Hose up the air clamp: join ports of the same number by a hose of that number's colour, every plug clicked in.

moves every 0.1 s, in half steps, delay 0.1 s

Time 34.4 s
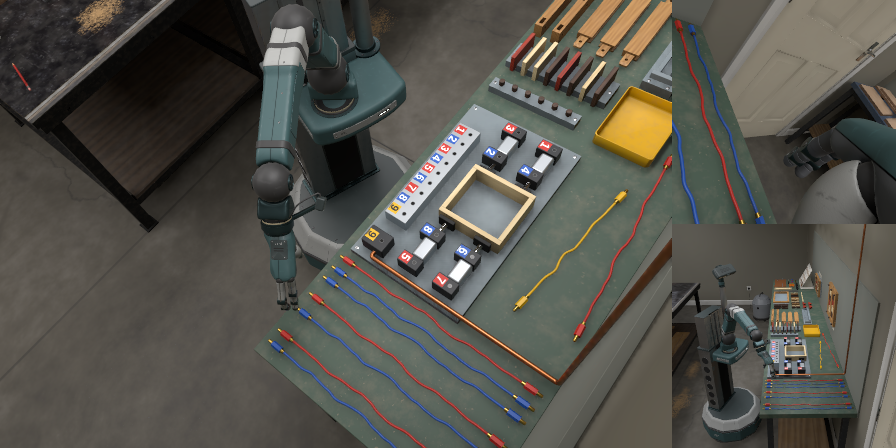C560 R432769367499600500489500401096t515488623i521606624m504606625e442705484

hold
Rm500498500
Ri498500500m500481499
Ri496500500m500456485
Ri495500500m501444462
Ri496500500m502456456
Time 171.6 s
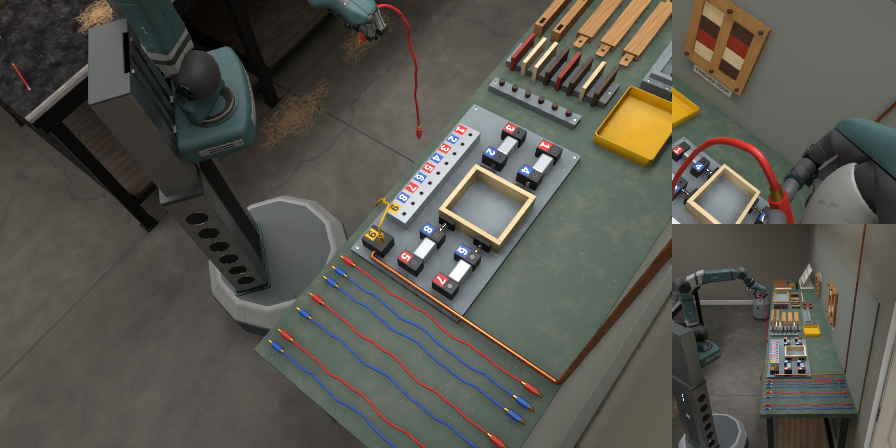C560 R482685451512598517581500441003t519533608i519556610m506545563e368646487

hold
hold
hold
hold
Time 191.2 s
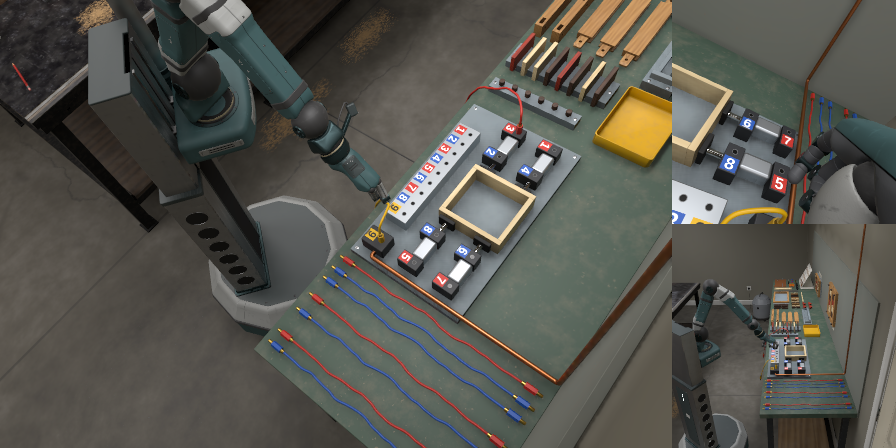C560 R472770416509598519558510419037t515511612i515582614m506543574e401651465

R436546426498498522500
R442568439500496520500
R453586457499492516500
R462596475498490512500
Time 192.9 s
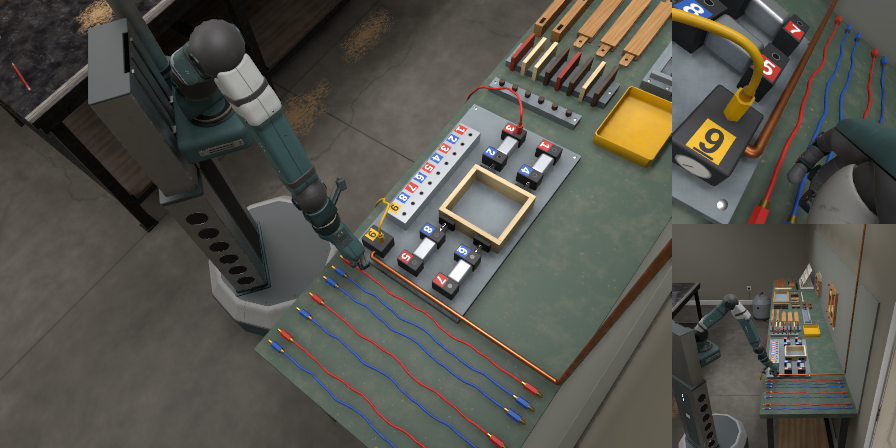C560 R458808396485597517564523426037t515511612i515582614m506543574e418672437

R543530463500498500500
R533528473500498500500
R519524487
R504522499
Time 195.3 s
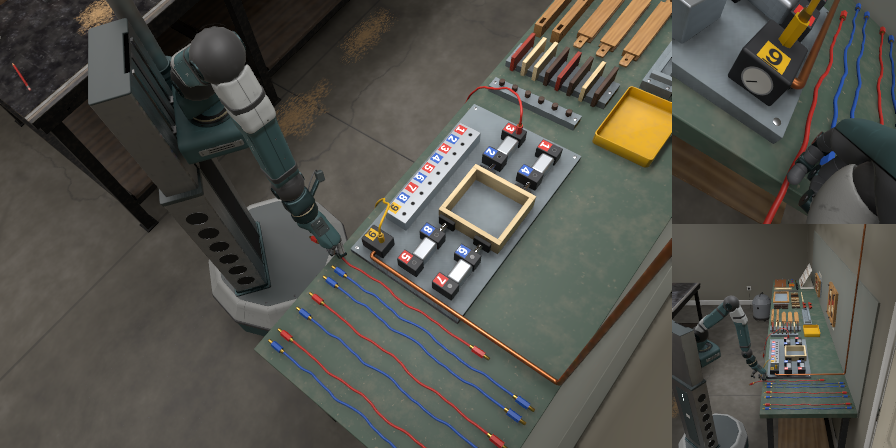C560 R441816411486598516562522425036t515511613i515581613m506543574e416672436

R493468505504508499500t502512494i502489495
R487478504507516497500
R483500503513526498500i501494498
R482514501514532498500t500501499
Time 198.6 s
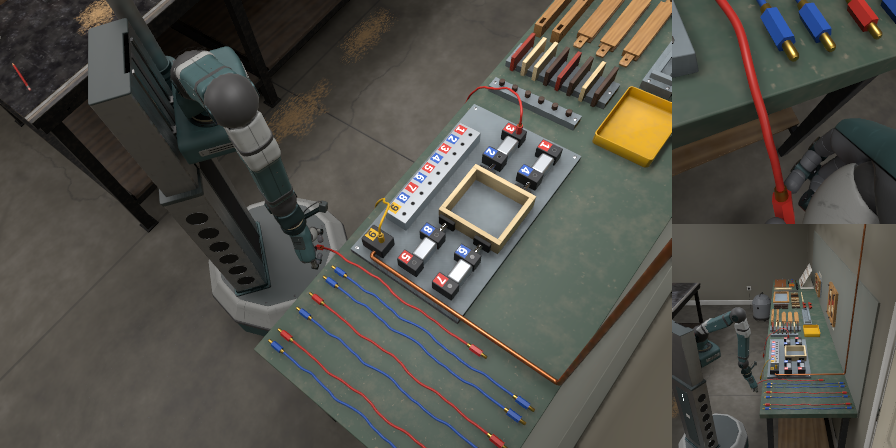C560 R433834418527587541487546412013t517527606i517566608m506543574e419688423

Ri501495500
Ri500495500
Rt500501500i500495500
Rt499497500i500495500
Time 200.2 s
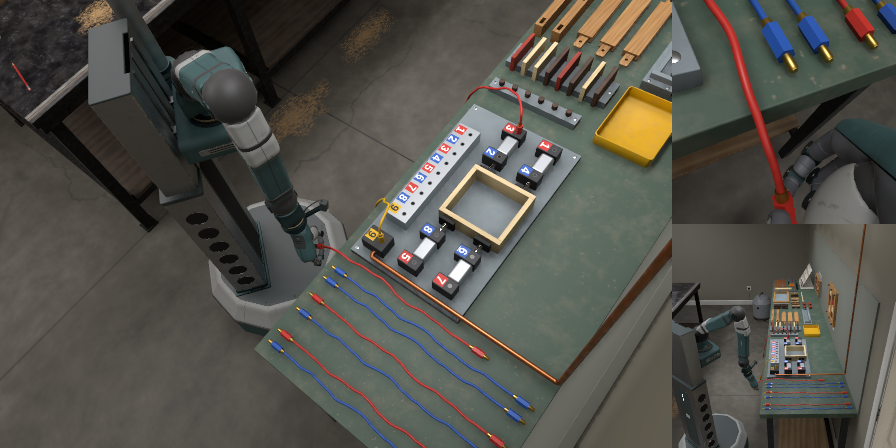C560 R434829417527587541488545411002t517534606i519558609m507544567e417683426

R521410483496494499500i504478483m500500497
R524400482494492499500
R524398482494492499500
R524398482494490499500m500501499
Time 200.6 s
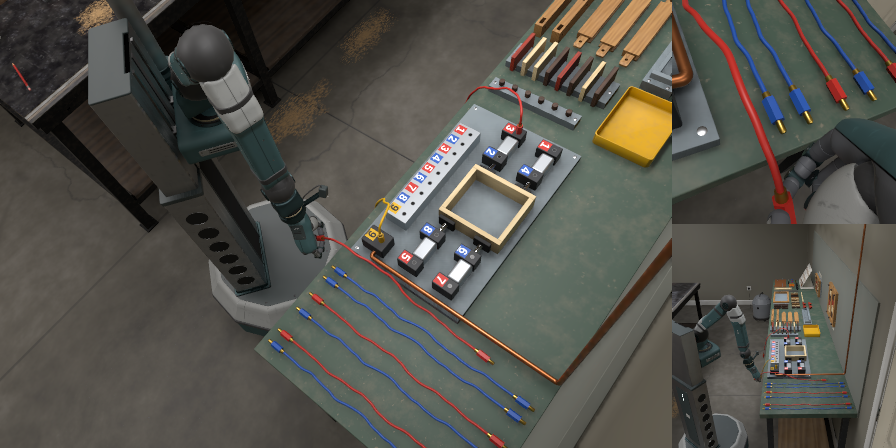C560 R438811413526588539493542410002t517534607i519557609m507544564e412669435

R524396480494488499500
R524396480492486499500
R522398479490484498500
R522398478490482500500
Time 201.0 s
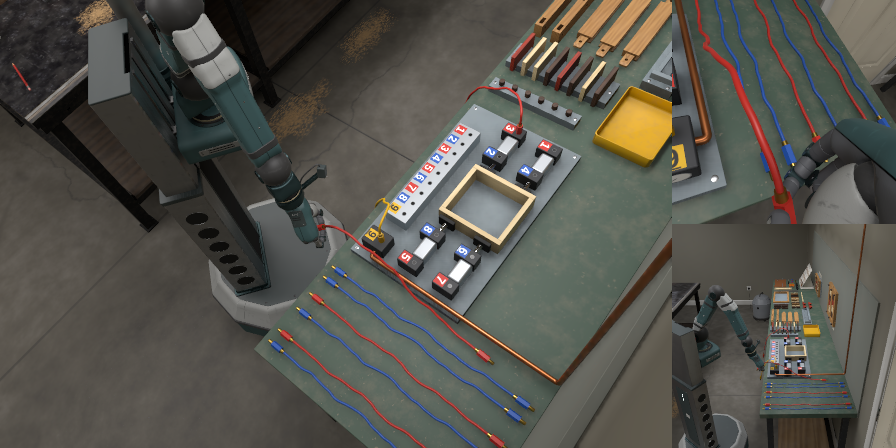C560 R443785408523591536503536407003t517534607i519557609m507544563e399653454

R522398478490482500500
R522398478490482500500
R522396478488482500500
R520398477488484500500
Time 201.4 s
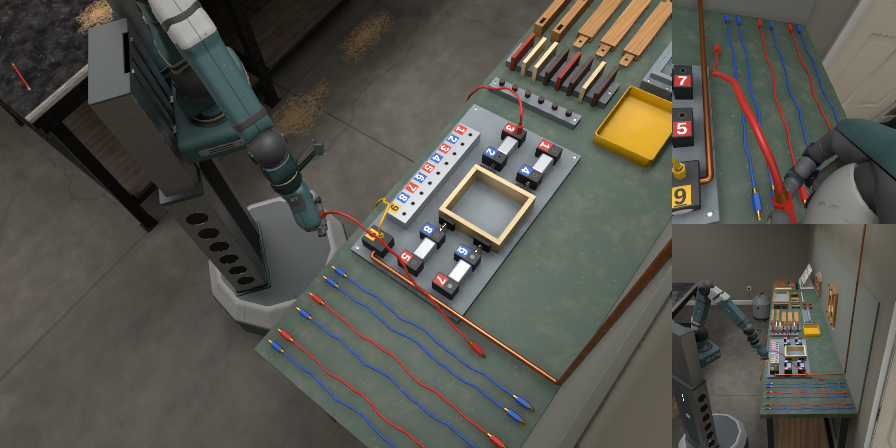C560 R448762402518594530517528405003t517534607i519557609m507545563e390648466

R520398477488484500500
R522398478488482500500
R522398479487482502500
R519400483488484500500
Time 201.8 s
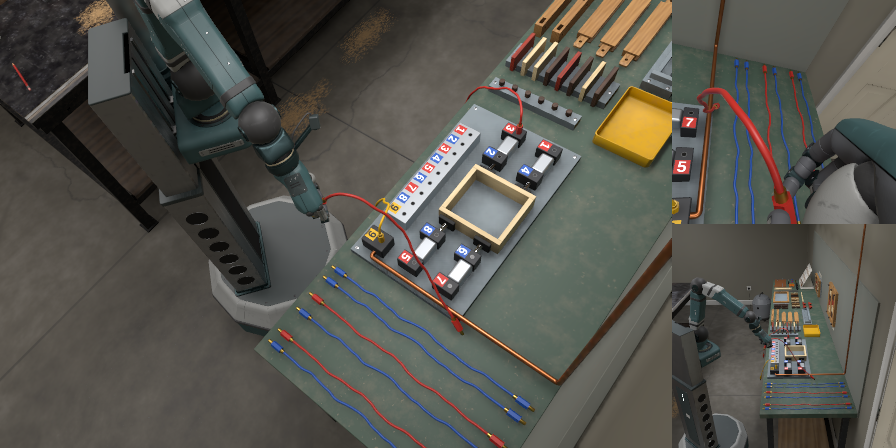C560 R452740397514596524529519406003t517534607i519557609m507545563e384646474

R514406488488486500500
R511412496490488500500
R508416503492490499500
R504422511494492499500
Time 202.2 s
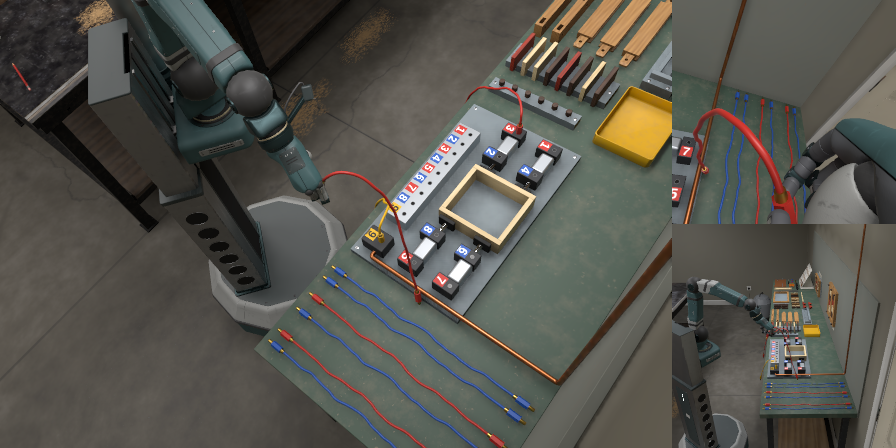C560 R454720395512598517538511408003t517534607i519557609m507545563e380645480

R502424514494494499500
R501424516494494499500
R503426519492492499500
R505426527492490499500
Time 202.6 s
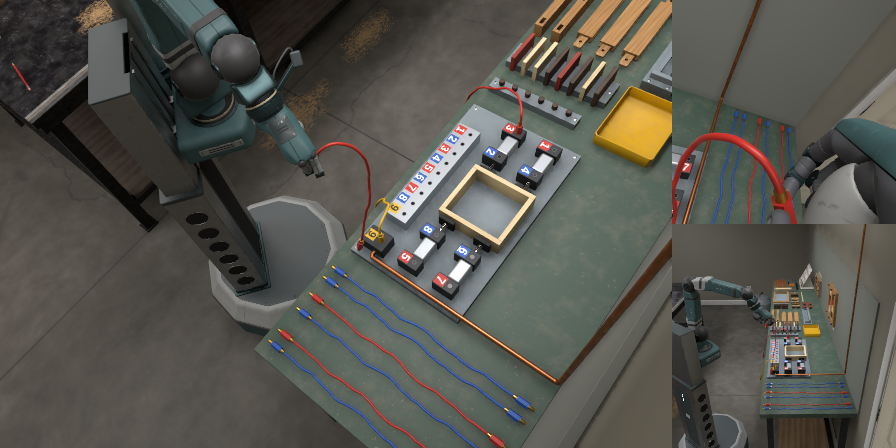C560 R454705398512598513542507410003t517534607i519557609m507545563e377645484

R509428538494486499500
R517436554494482501500
R526446570496476501500
R534460583497472504500
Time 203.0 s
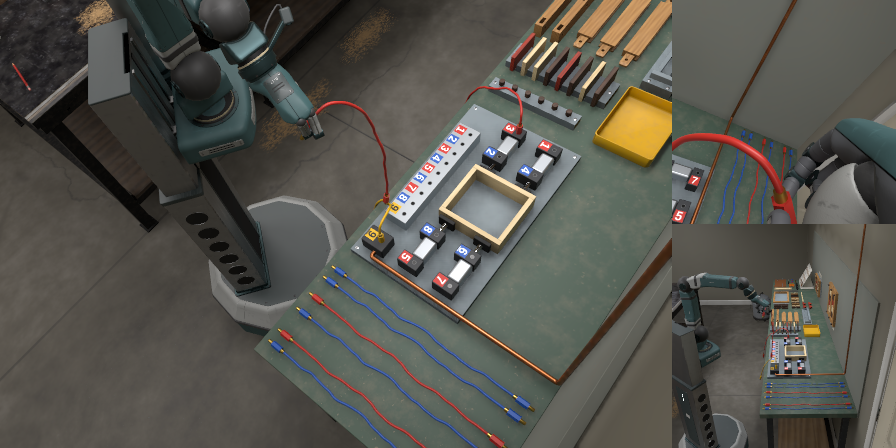C560 R457689409510599509555502416003t517534607i519557609m507545563e371645490

R539476592499470504500
R543488599501466506500
R545496603501464506500
R546500606499464506500
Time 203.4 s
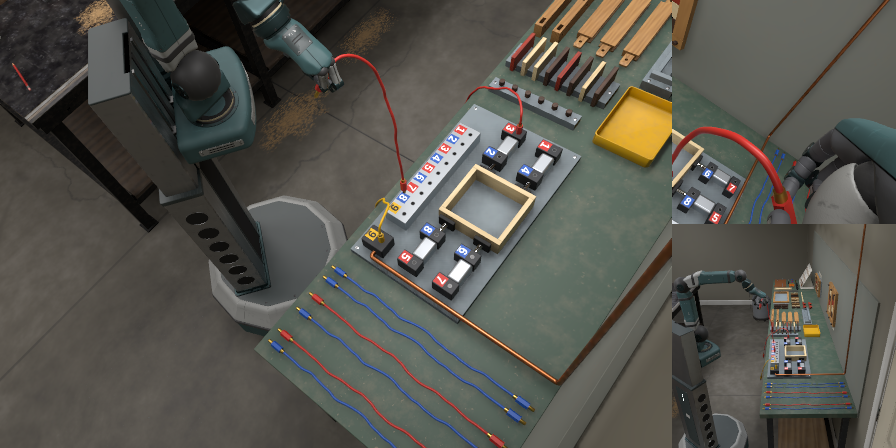C560 R464685429503599510574504433003t517534607i519557609m507545563e367646491

R546502608499464504500
R546510608500466502500
R544522605502468502500
R539540600506474503500
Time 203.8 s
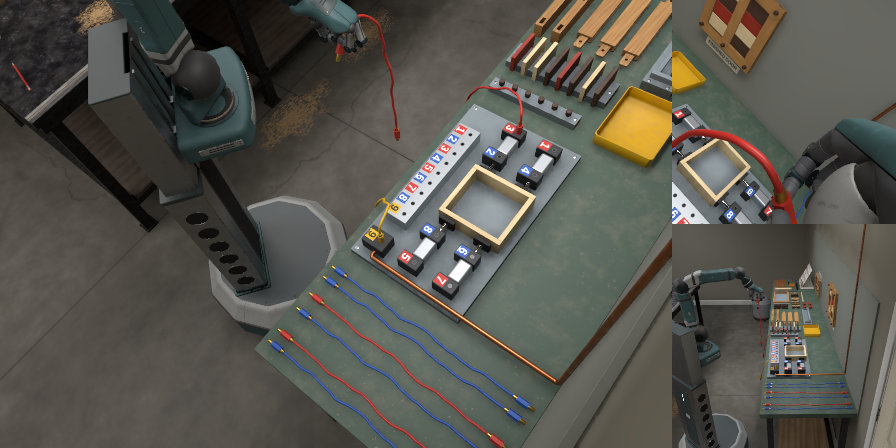C560 R473687450498600509588506454003t517534607i519557609m507545563e365646489

R533560591508484501500
R524580573511494498500
R512594557511504494500
R505602541512510492500
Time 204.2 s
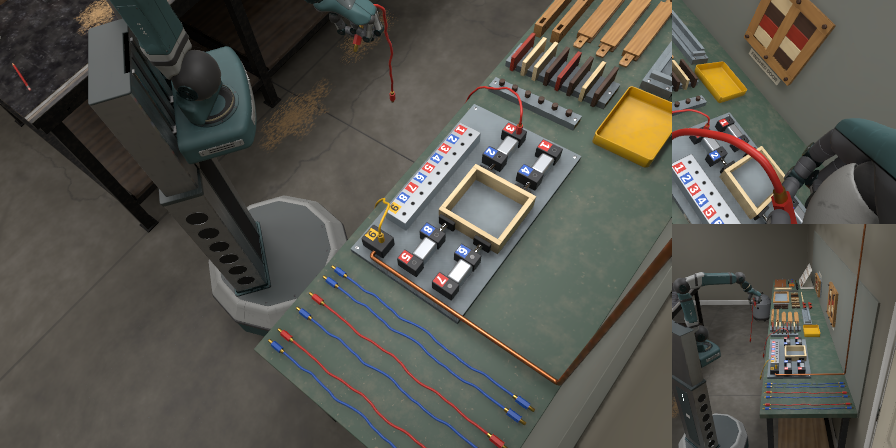C560 R478701464498599513591508460003t517534607i519557609m507545563e365646487

R501606531514514492500
R500606524514516490500
R500606520514516488500
R510602510511518482500
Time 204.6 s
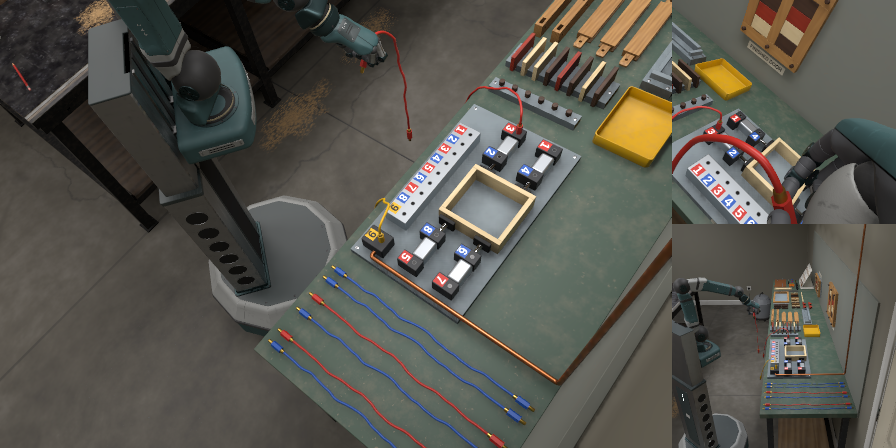C560 R478727471508597524586506450003t517534607i519557609m507545563e366646486

R527596499510518477500
R550582480509518481500
R569564464507516485500
R580546451504514487500
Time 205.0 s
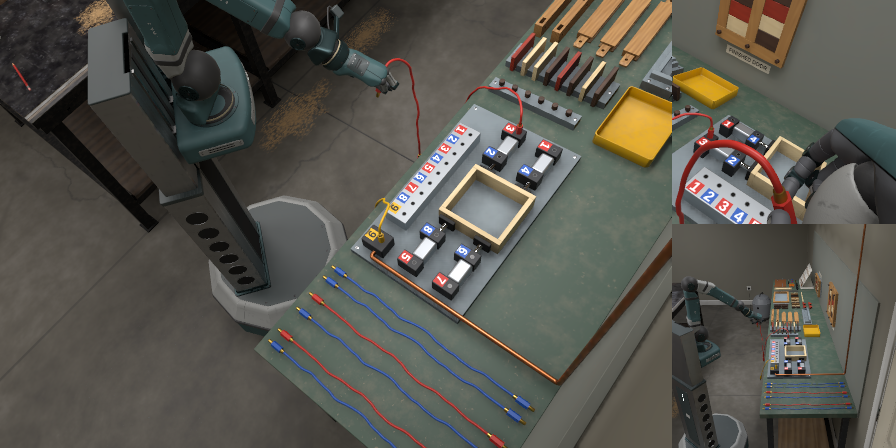C560 R489745468524593528579498439003t517534607i519557609m507545563e382645483

R585532446502514486500
R587526442500512488500
R588524440500510488500
R588524440500510488500
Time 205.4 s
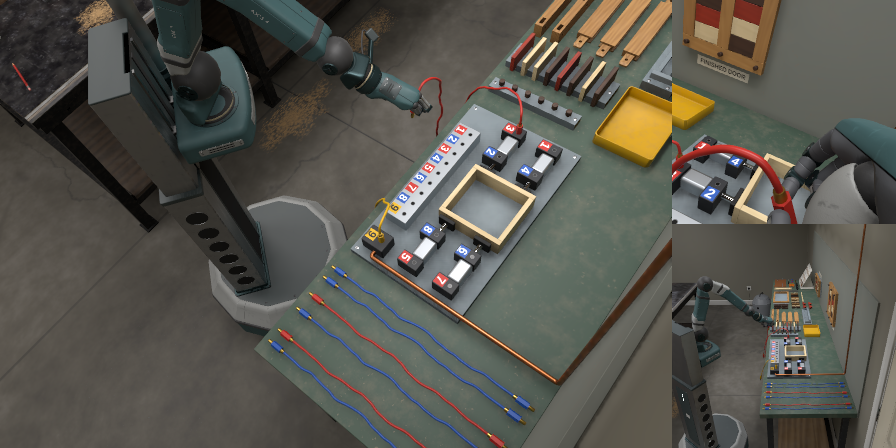C560 R508751457534590527573493432003t517534607i519557609m507545563e403649477

R587524442500510488500
R591526447500508488500
R593528456500506488500
R593532468502506488500
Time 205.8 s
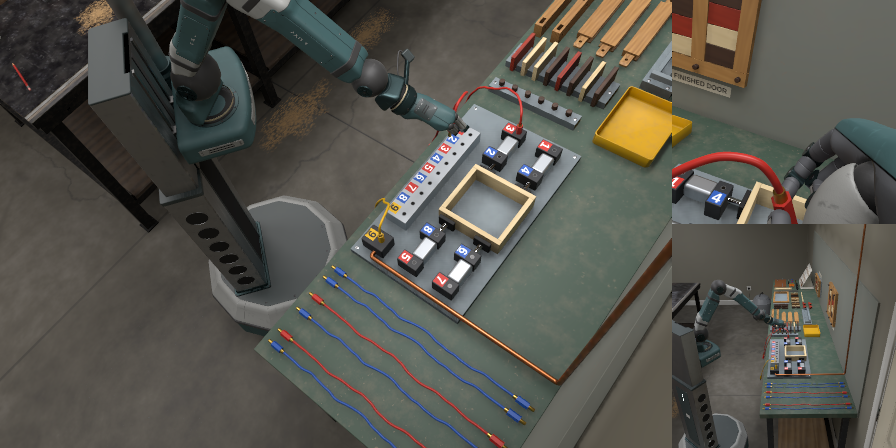C560 R528757446543587525568487428003t516534607i519557609m507545563e421658471

R593534480504504489500
R593536492504502491500
R591538504506500491500
R587540515508500491500
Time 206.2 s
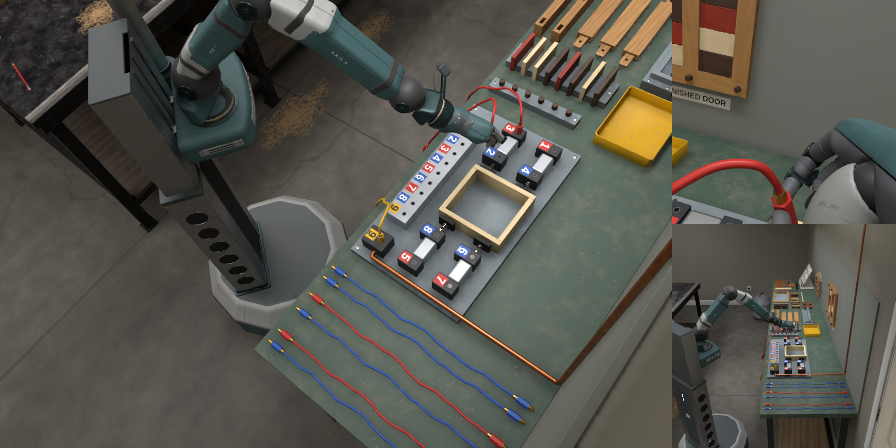C560 R548766445549583528566486427003t516534607i519557609m507545563e436671467

R585540523507500493500
R585540527507498493500t506522487i505478482
R584540531507498493500
R582540531507500493500
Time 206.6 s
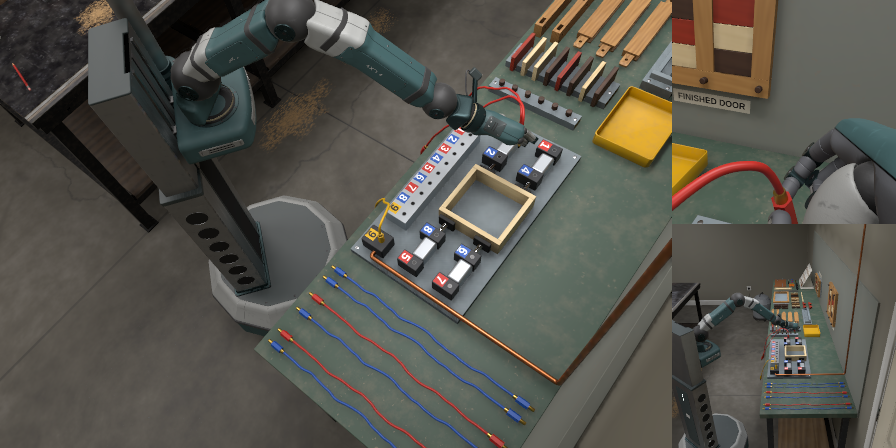C560 R567775451552579533566487426003t517533607i519557609m507545563e449687468

R582542531509500494500
R578540528509500494500
R572540527509500494500
R553542520509502495500
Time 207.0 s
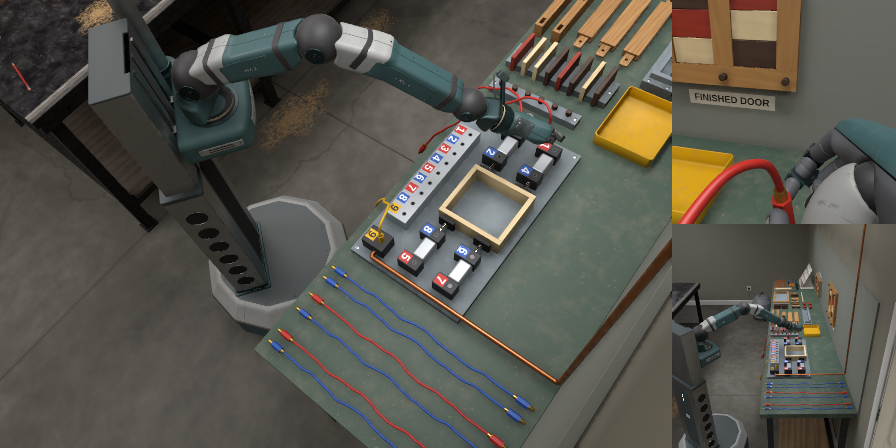C560 R583784458555574538566490426003t519533607i518557609m507545563e458707470

R534542512511504496500
R517538505513506496500
R506536499511508496500
R500534498511506498500
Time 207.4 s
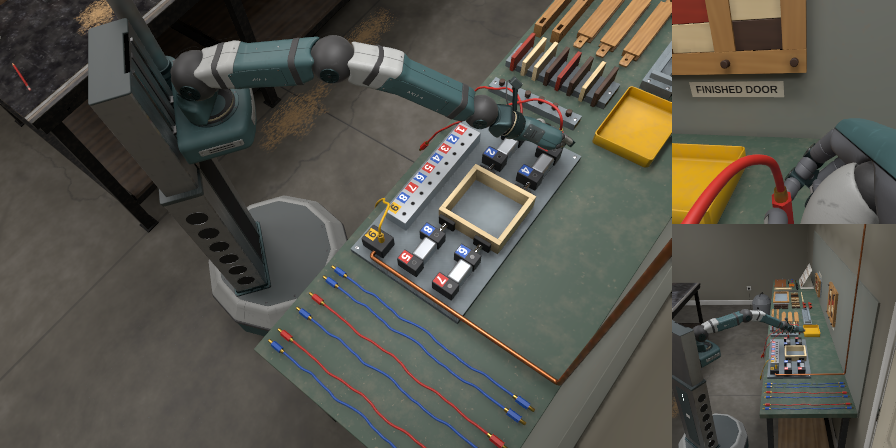C560 R588792460558570542563494423003t519533607i518557609m507545563e460718471

R498530498509506497500
R498518498
R500504498502502500500
R500500500
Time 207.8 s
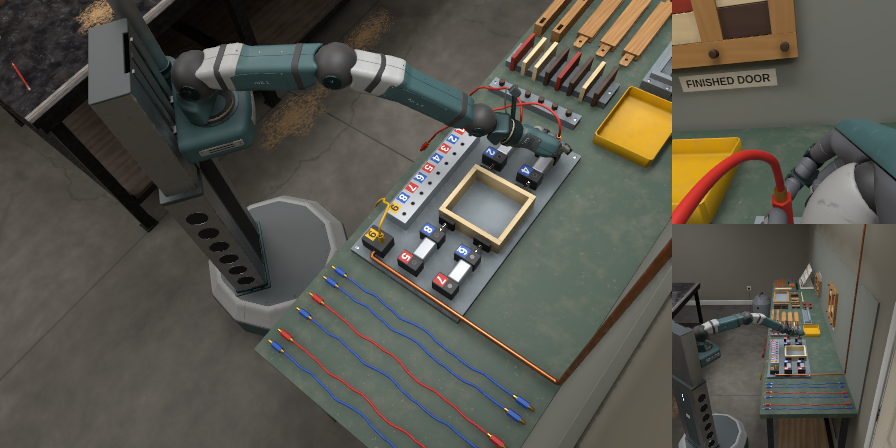C560 R588797460560567543560497420003t519533607i518557609m507545563e461723471

hold
hold
hold
hold
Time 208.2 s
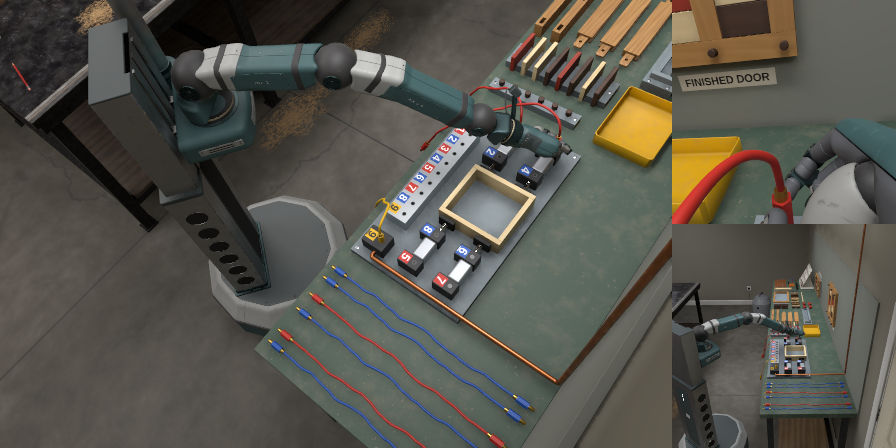C560 R588797460560567543560498420003t519533607i518557609m507545563e461723471

hold
Rt502522486
hold
hold
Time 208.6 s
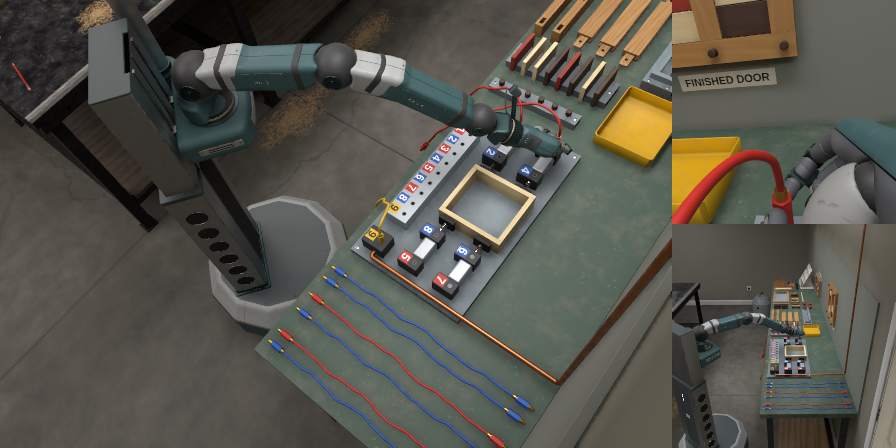C560 R588797460560567543560497420003t519533607i518557609m507545563e461723471

hold
hold
R498500500494498497500
R498502498491496496500
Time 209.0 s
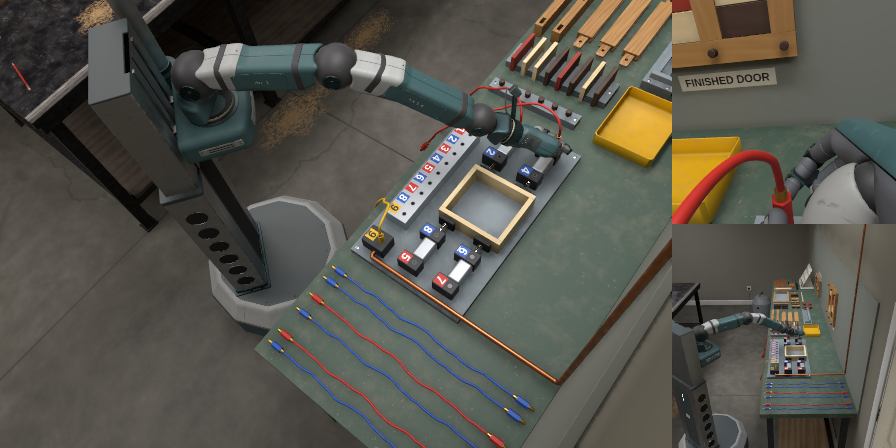C560 R588797460560567543561497421003t519533607i518557609m507545563e461723471

R498504498494496497500
R500506500
R500508502500500500500
R500510500
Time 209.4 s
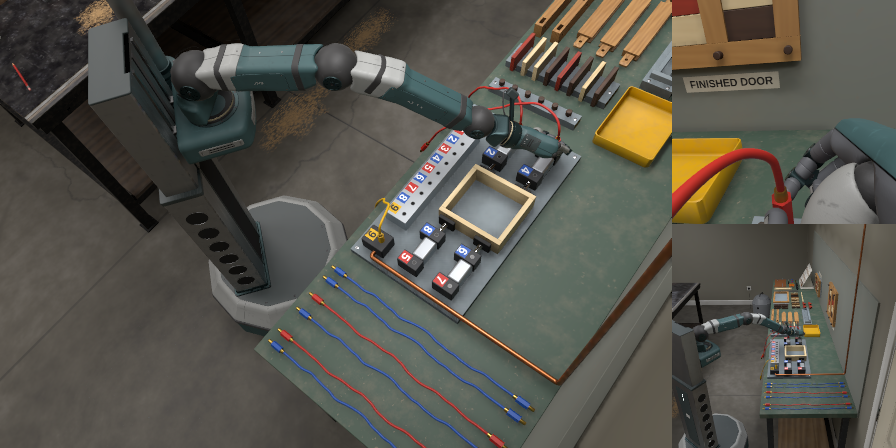C560 R588798460561568542562493422003t519533607i518557609m507545563e461724471

R500510500
R500512500
R498512500
R498514500
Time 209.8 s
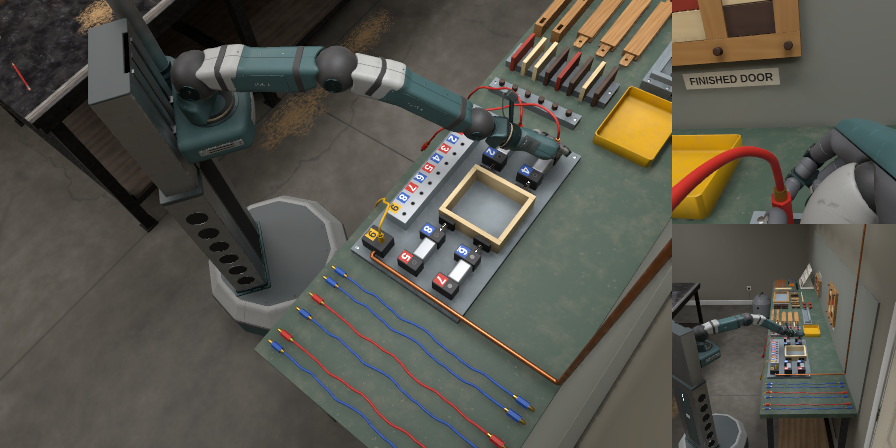C560 R588800460561567542562493422003t520533607i518557609m507545563e461725471

R500518500
R500522502
R500522502t499522486
R498522502
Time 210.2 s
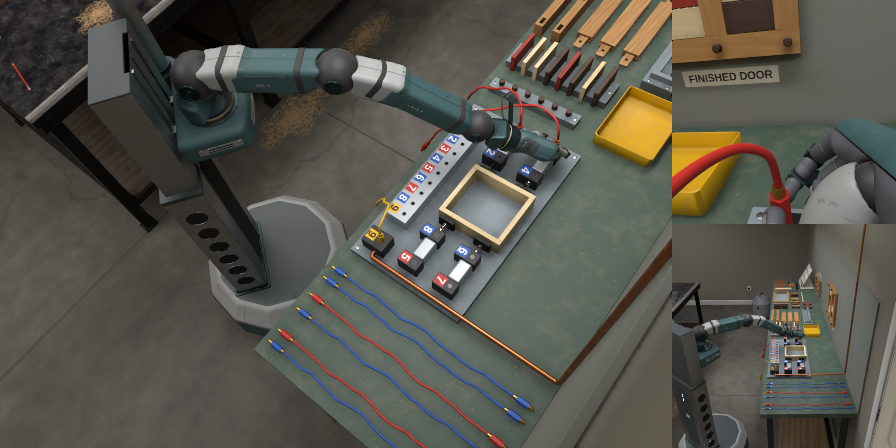C560 R588802460561567542562492422003t521533607i518557608m507545563e461727471

hold
Ri505479485
hold
hold
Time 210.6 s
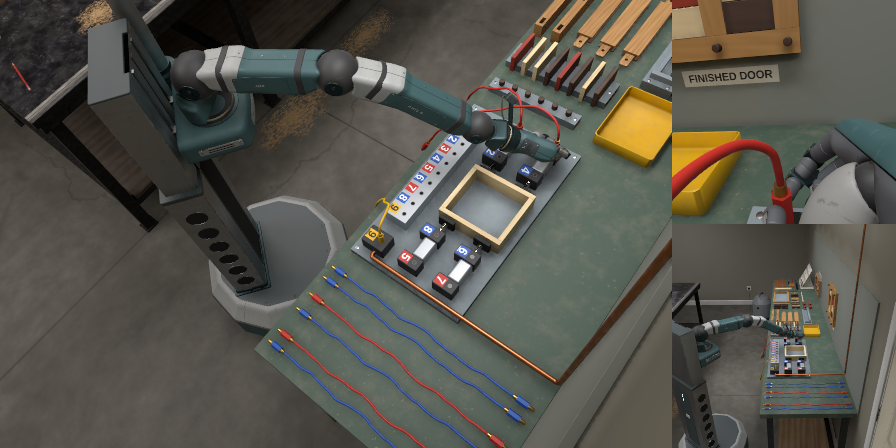C560 R588802460561567542562492422002t521534606i518557608m507545563e461728471

hold
hold
R498508500500500502500t498511494i502488493
R500498498500500500500t500499500i500499500
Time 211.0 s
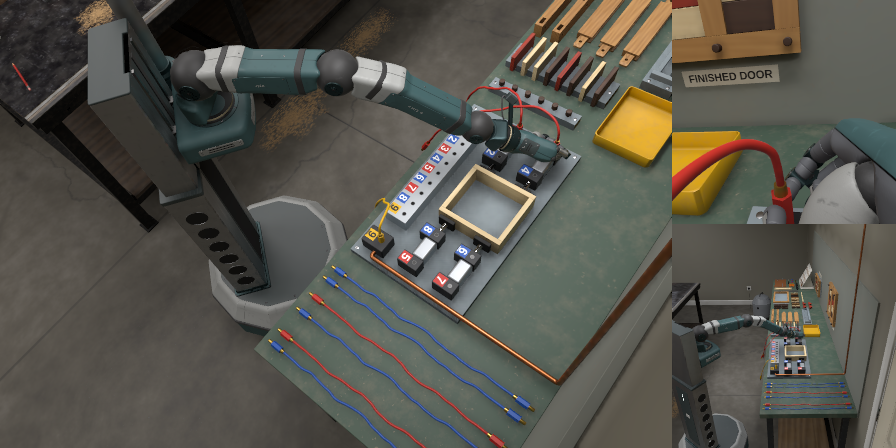C560 R588802460561567542562492422002t521534607i519557608m507545563e461728471

R500486500t500498500i499502500
R500474498t500496500i495505499
R500470500t499495500i497507499m500499503
R498478502t498495499i498507499m500500506
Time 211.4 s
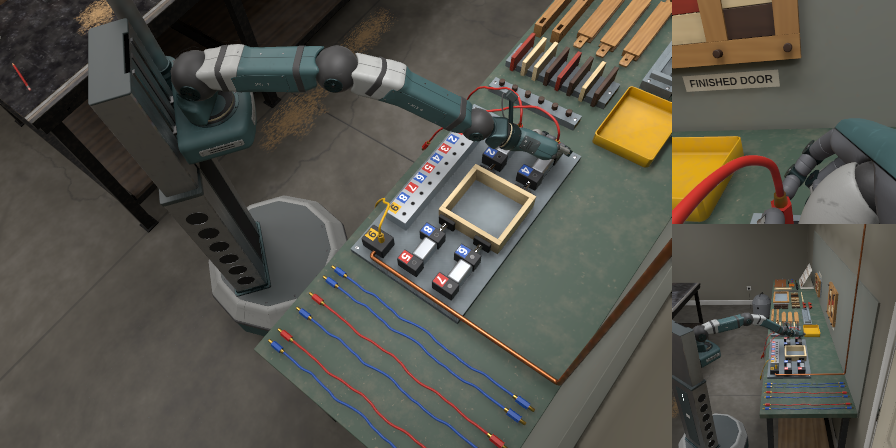C560 R588799460562567542562492422007t521530607i519560608m507544563e461725471

R498490502t497498500i499504500m500498507
Rt498502500i500501500m500500506
Rm500500505
Rt499502500m500501504
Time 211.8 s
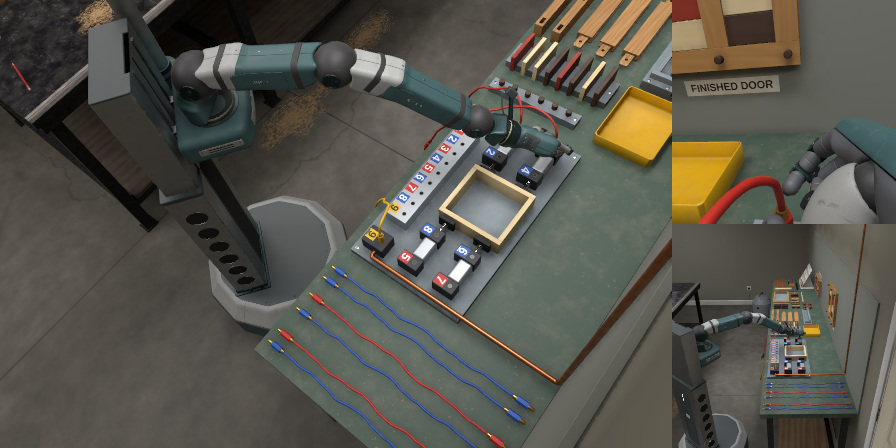C560 R588797460561567542562492422011t518529607i518565608m507543571e461722471

hold
hold
hold
hold
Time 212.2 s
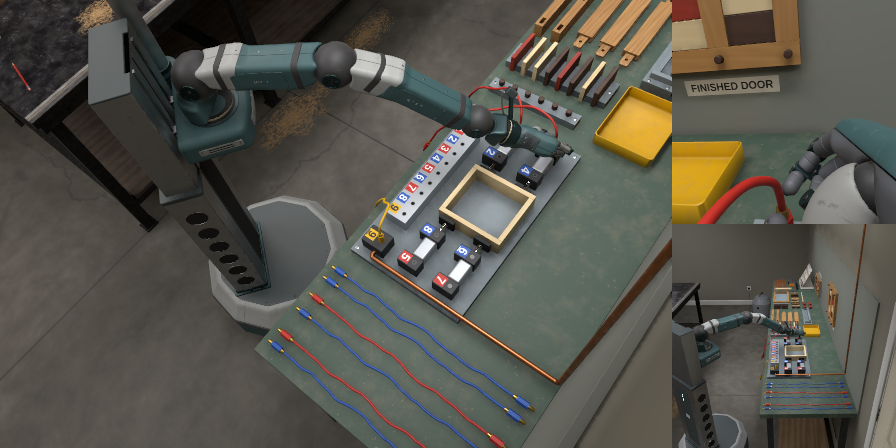C560 R588797460561567542562492422010t518529607i518565608m507544574e461722471

hold
hold
hold
hold
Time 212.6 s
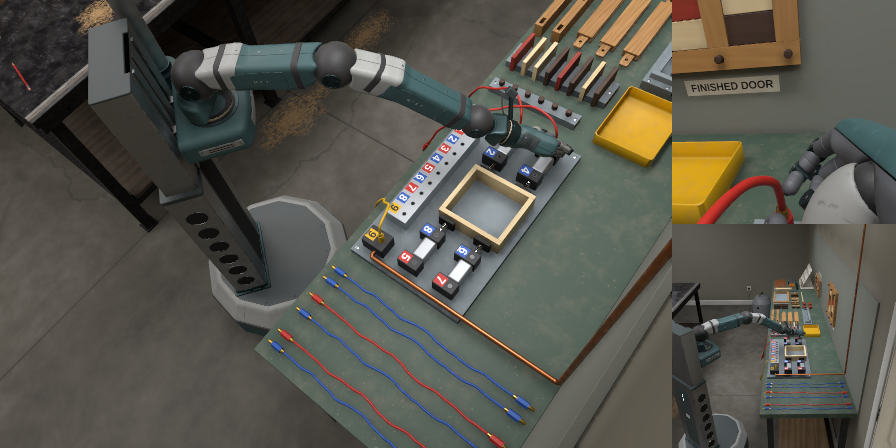C560 R588797460561567542562492422010t518529607i518565608m507544574e461722471

hold
hold
hold
hold
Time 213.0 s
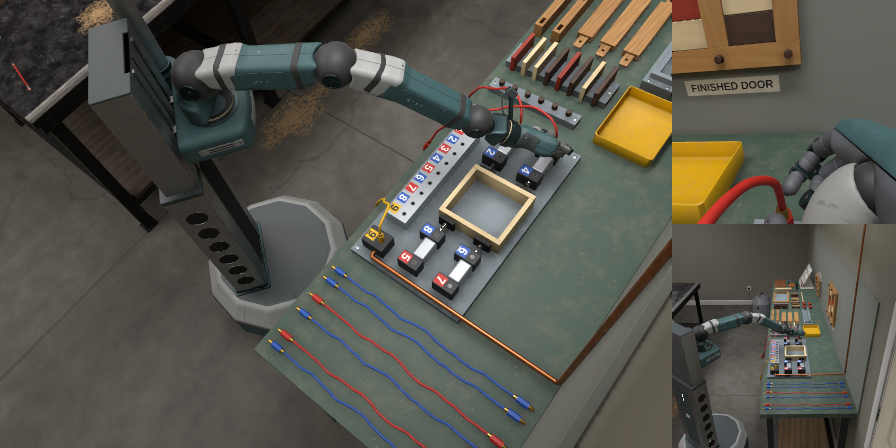C560 R588797460561567542562492422010t518529607i518565608m507544574e461722471

hold
R498500502t500504500i500495500
R497500506
Ri500495500
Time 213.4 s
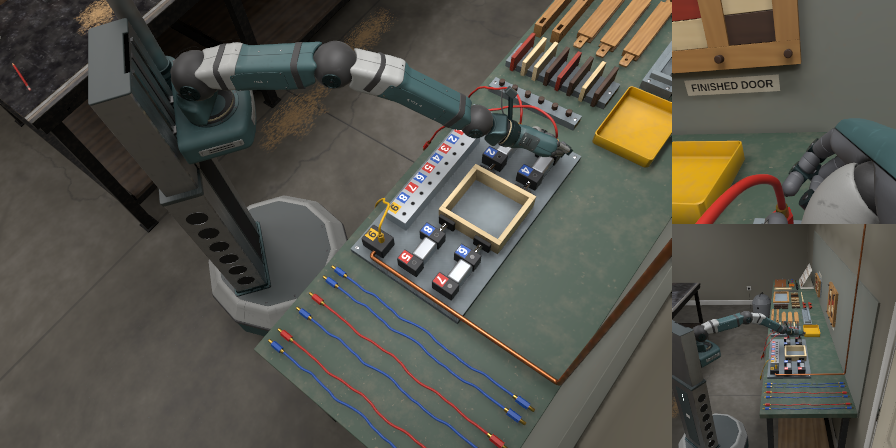C560 R587797460561567542562492422008t518531607i518563608m507544574e461721471

Rt500503500i501495500
Ri501495500
Rt500499500i501495500
Rt500496500i500495500
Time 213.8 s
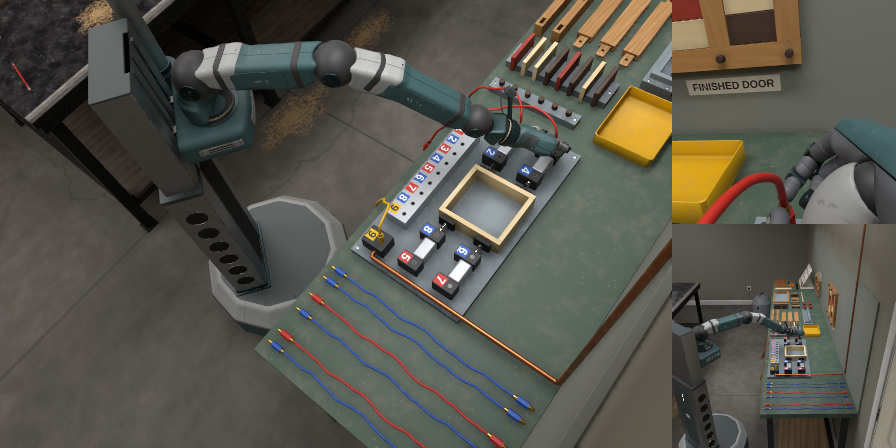C560 R587797461561567542562492422001t518534607i519556608m507544574e461721471

Rt500503498i500496498m500500499
R502504500t501507496i501494495m500500497
R504508501t501508496
R504516501t501509496i502493496m500500497
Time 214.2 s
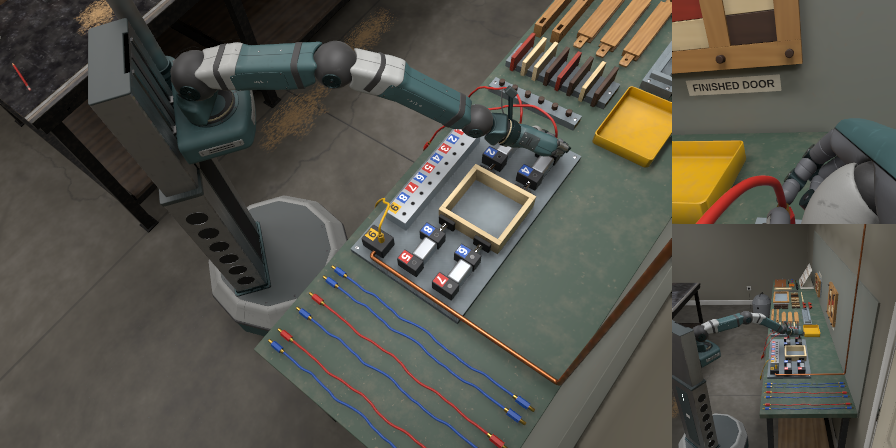C560 R588797461561567542562492422000t518534606i519555607m507544572e461722471

R502522502t501510496i502491496m500500497
R500528502t500511496i502490495m500500497
R498532502t500512495i501488493m500500497
R498532502t499513494i500487492m500500497
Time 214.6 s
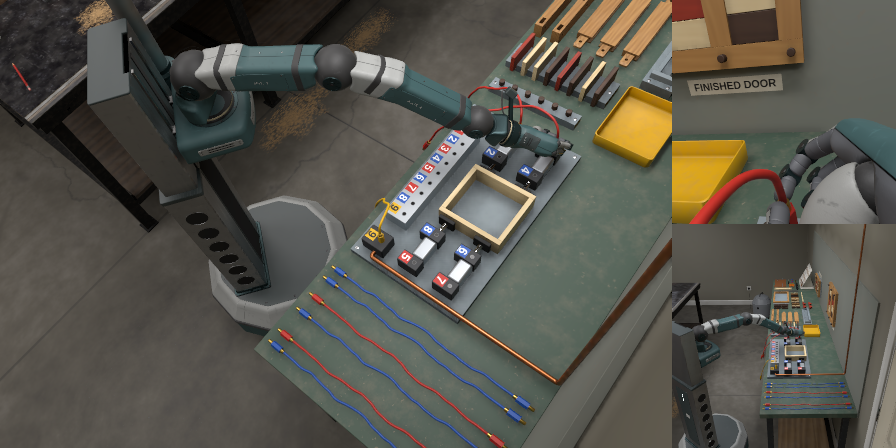C560 R588798461562566542562491422000t521536604i523554607m507544568e461725471

R498530500t499514493i500486491m500500497
Rt500514493m500500497
Rm500500497
Ri503486492
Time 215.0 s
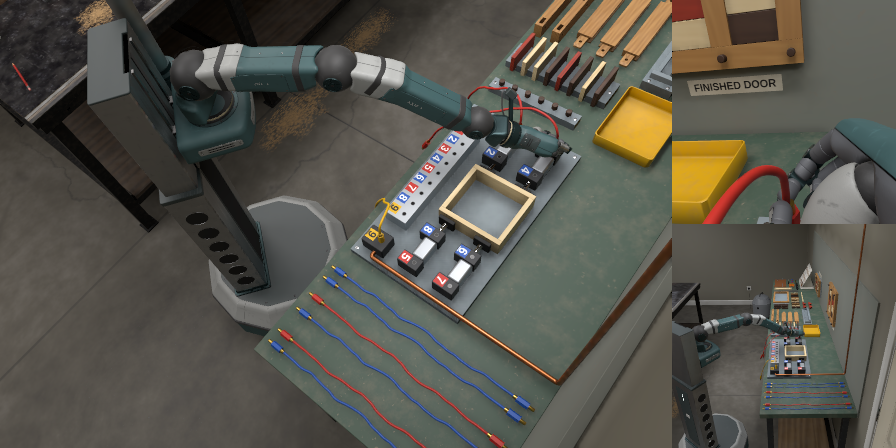C560 R588799461562566542562491422000t519537603i519554606m507544565e461725471

hold
hold
R496526501
R498530502
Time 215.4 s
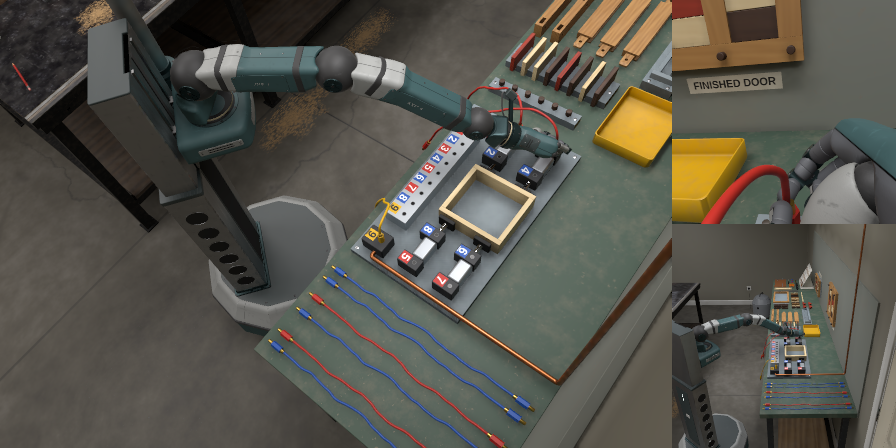C560 R589799461562566542562491422000t519538603i519554606m507544563e461725471

hold
hold
hold
R498514502502500502500t500511496i502488494m500501500
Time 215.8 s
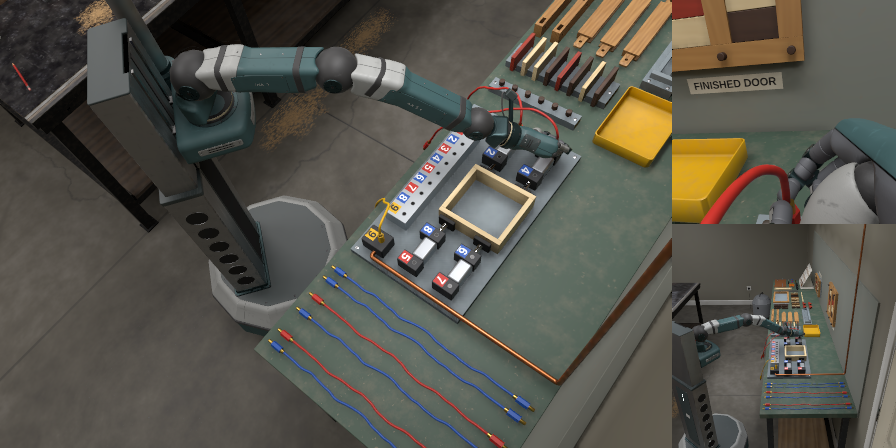C560 R589799461562566542562491422000t519538603i519554606m507544563e461726471

R498502498500500500500t499503500i500498498m500500504
R486492487500502500500t498493504i498509501m499501507
R467484480502504500500t498490502i498513501m499501508
R442470486505504505500t497489502i498513501m500499508
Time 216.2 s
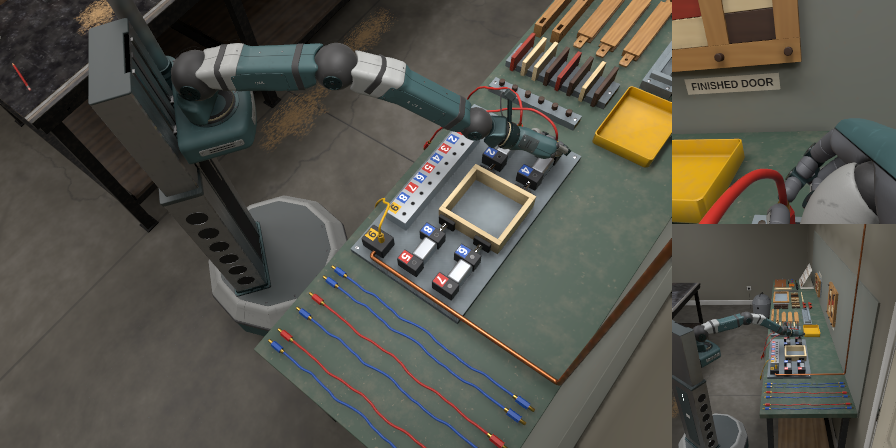C560 R587798459562566541562491422003t518534606i518558607m506544568e461723471

R424460503506504511500t499493500i499507501m500498504
R413458519509502518500t500497500m500499503
R410458529510502522500
R409456533510502522500i500499500
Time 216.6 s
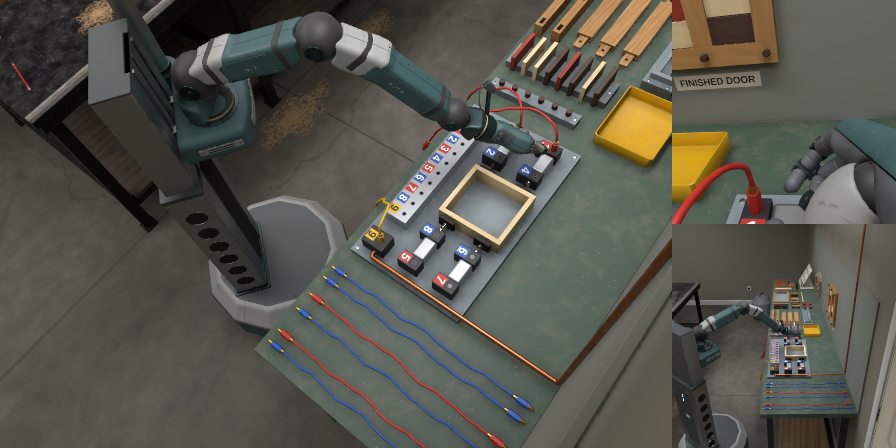C560 R570790460557569543559501420015t517526607i517568608m506543574e456701470

R409456535510502522500t500501500
R409456535510502522500
R409456535510502522500
R406460536510502522500
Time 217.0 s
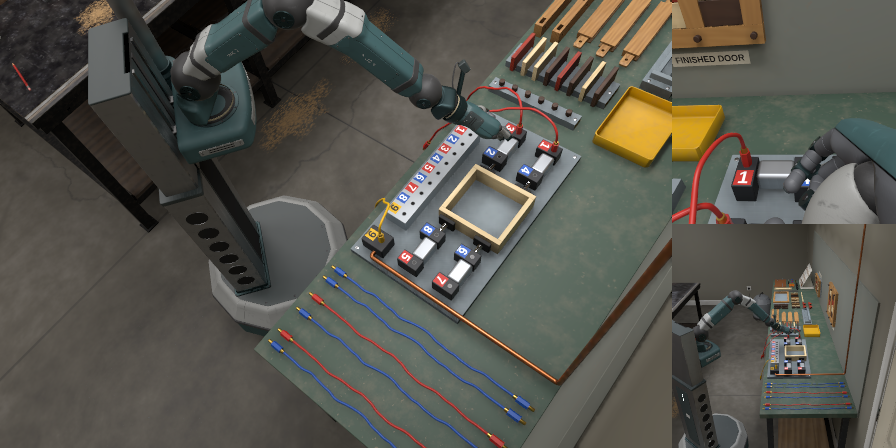C560 R547779468546574548556518419014t517526607i517568608m506544574e442676474

R406466538510502522500
R404478540509502520500
R403490542509502518500
R405508544509502516500
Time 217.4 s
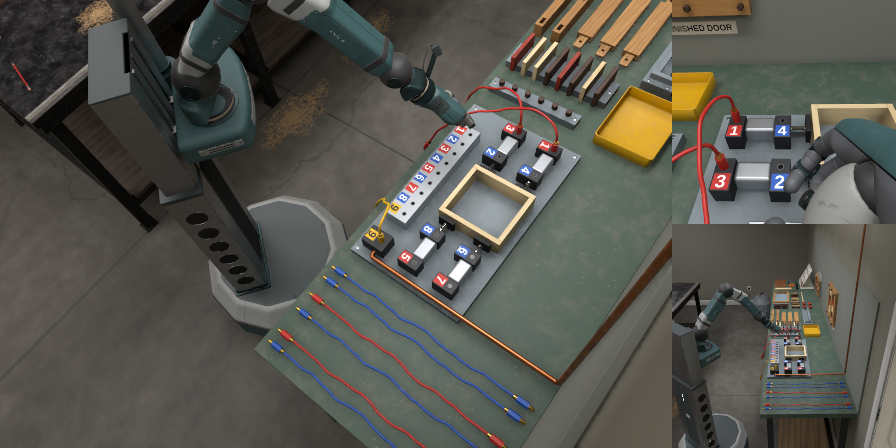C560 R525775476537577552551530419014t517527607i517568608m506544574e429663478

R407522544508502514500
R411536545506502511500
R415546546507500507500
R419554545507500505500
